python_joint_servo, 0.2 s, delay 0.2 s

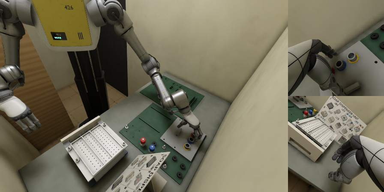R joints 2 24 -21 136 31 -83 -2, 466 -163 214, 6 6 -100, 73 68 9, 33, tips 15 26 135, 25 75 135, 6 76 135, -11 76 131. L joints 2 36 -1 85 9 -57 46, 543 613 72, 3 2 -100, -78 -63 -4, 104, tips 9 10 133, 26 -112 135, 7 -113 136, -11 -44 71. Torso joints 926. Base. Camera 916 234 752, -72 18 -67, 19 98 6
right.servo_j([0.030, 0.424, -0.366, 2.381, 0.535, -1.450, -0.038])
right.gripper.move(0.033)
right.move_thumb(0.015, 0.026, 0.135)
right.move_index(0.025, 0.075, 0.135)
right.move_middle(0.006, 0.076, 0.135)
right.move_ring(-0.011, 0.076, 0.131)
left.servo_j([0.031, 0.628, -0.010, 1.483, 0.160, -0.997, 0.795])
left.gripper.move(0.104)
left.move_thumb(0.009, 0.010, 0.133)
left.move_index(0.026, -0.112, 0.135)
left.move_middle(0.007, -0.113, 0.136)
left.move_ring(-0.011, -0.044, 0.071)
torso.move(0.926)
base.move(0.000, 0.000, 0.000)

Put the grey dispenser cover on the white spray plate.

right.move_middle(0.006, 0.075, 0.135)
left.servo_j([0.033, 0.624, -0.015, 1.457, 0.161, -0.971, 0.786])
left.gripper.move(0.103)
left.move_thumb(0.008, 0.010, 0.133)
